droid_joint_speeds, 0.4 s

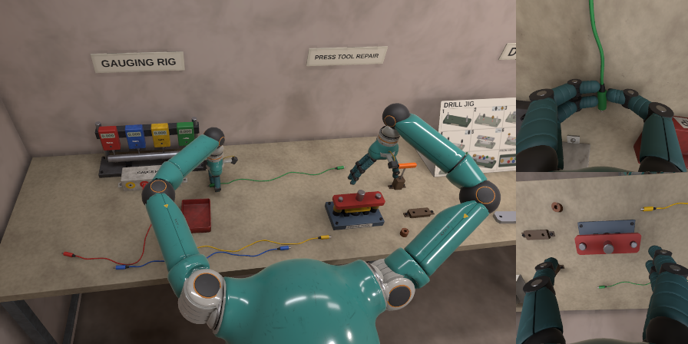R joints 5 126 52 98 126 -105 -52, 417 -336 1064, -1 0 -100, 1 100 0, 126, tips 0 -75 146, 12 74 147, -12 74 147. L joints 120 50 -81 66 98 -89 46, 640 153 851, 0 0 -100, -100 -7 0, 8, tips 0 14 130, 12 -11 131, -12 -12 131. Torso joints 345. Base. Camera -371 227 1923, 70 -16 -70, -17 -98 5

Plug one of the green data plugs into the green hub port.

[0.00, 0.00, 0.00, 0.00, 0.00, 0.00, 0.00, 0.00, 0.000, 0.000, 0.000, 0.000, 0.000, 0.000, 0.000, 0.000, 0.000, 0.00, 0.00, 0.00, 0.00, 0.00, 0.00, 0.00, 1.00, 0.000, -0.009, -0.006, 0.000, 0.003, -0.004, 0.000, 0.004, -0.004, 0.000, 0.000, 0.000, 0.000]
